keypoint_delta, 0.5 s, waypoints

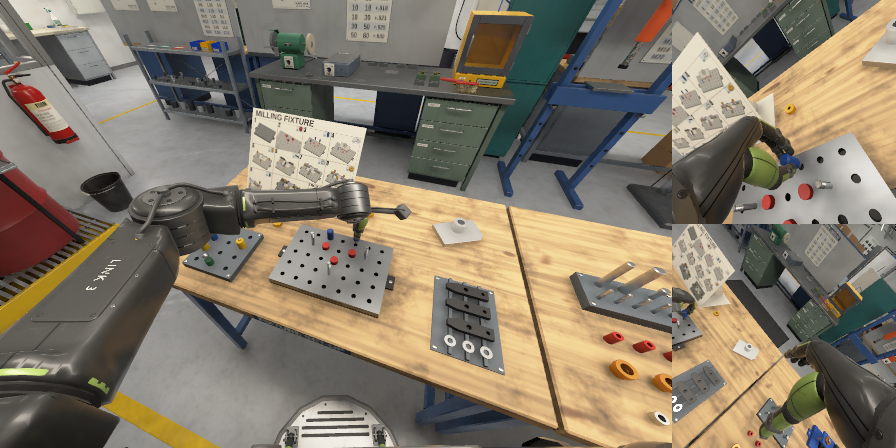R 462 93 216, 0 100 0, -2 0 100, 96, tips 15 -12 123, 21 106 124, 4 106 125, -13 107 122, -28 104 102. L 61 487 436, -1 100 -1, -16 -1 -99, 10, tips 16 -34 125, 25 -58 125, 6 -61 126, -11 -43 55, -22 -42 51. Base. Head -1 46. Camera 569, 0 72 69, 100 0 0

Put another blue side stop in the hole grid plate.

R501501500 L500503500501500510498500490t502480493i498509497m500512494r500501500l501500500 B500500500
